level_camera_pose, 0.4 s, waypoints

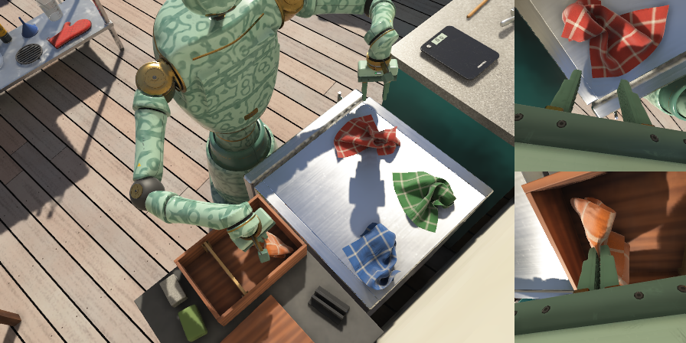R -97 1068 377, 17 98 14, -76 22 -62, 3. L 266 1025 816, 3 98 -19, -100 5 8, 50. Base. Camera 1177, -9 87 48, 99 10 0
R476767344517598514424522438003 L567756454503598481400505508050 B500500500

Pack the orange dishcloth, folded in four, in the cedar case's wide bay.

R471774340520597517425526439002
